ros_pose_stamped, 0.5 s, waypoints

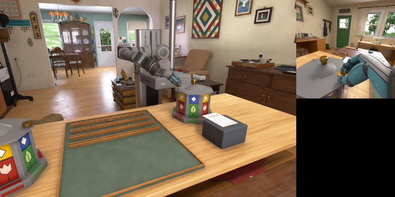R 475 -130 179, 8 67 -74, 99 5 16, 14, tips 13 25 104, 20 51 105, 5 53 105. Base. Camera 1178 -589 381, -87 38 -32, 40 92 -2
pose: {position: {x: 0.4746, y: -0.1303, z: 0.1787}, orientation: {x: -0.622, y: -0.693, z: -0.299, w: 0.207}}
gripper: {position: 0.0140}
thumb: {thumb_x: 0.0131, thumb_y: 0.0254, thumb_z: 0.1043}
index: {index_x: 0.0202, index_y: 0.0506, index_z: 0.1051}
middle: {middle_x: 0.0051, middle_y: 0.0534, middle_z: 0.1051}
base: {forward: 0.0000, left: 0.0000, turn_left: 0.000}

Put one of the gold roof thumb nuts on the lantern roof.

pose: {position: {x: 0.4747, y: -0.1285, z: 0.1687}, orientation: {x: -0.614, y: -0.694, z: -0.312, w: 0.211}}
gripper: {position: 0.0000}
thumb: {thumb_x: 0.0142, thumb_y: 0.0396, thumb_z: 0.1001}
index: {index_x: 0.0191, index_y: 0.0443, index_z: 0.1031}
middle: {middle_x: 0.0054, middle_y: 0.0440, middle_z: 0.1011}
base: {forward: 0.0000, left: -0.0001, turn_left: 0.000}
